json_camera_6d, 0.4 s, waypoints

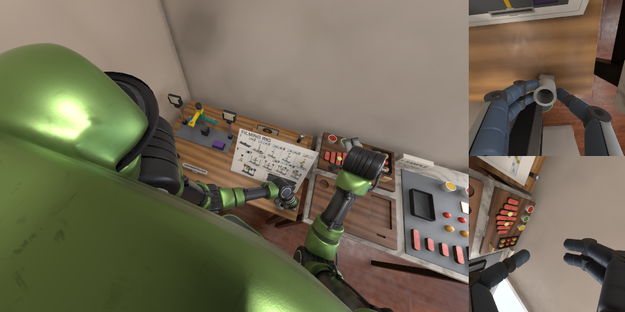R 444 -18 649, 38 -44 82, -37 -88 -30, 46, tips 0 -32 129, 12 31 131, -12 31 131. L 267 271 945, 0 43 90, 86 46 -22, 25, tips 0 21 144, 12 -20 146, -12 -22 147. Base. Camera 1029, 0 -43 -90
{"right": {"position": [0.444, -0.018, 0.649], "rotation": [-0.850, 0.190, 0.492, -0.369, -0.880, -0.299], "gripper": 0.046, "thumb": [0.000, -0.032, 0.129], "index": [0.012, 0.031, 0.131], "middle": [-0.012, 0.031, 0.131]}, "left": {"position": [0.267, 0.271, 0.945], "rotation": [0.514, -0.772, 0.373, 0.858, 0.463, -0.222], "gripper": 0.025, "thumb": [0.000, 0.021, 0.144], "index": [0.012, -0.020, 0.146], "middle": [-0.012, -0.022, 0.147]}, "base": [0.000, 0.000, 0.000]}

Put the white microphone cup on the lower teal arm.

{"right": {"position": [0.443, -0.018, 0.649], "rotation": [-0.850, 0.190, 0.492, -0.369, -0.880, -0.298], "gripper": 0.046, "thumb": [0.000, -0.033, 0.129], "index": [0.012, 0.031, 0.130], "middle": [-0.012, 0.030, 0.130]}, "left": {"position": [0.244, 0.221, 0.903], "rotation": [0.484, -0.788, 0.381, 0.875, 0.436, -0.209], "gripper": 0.009, "thumb": [0.000, 0.004, 0.139], "index": [0.012, -0.007, 0.142], "middle": [-0.012, -0.006, 0.141]}, "base": [0.000, 0.000, 0.000]}
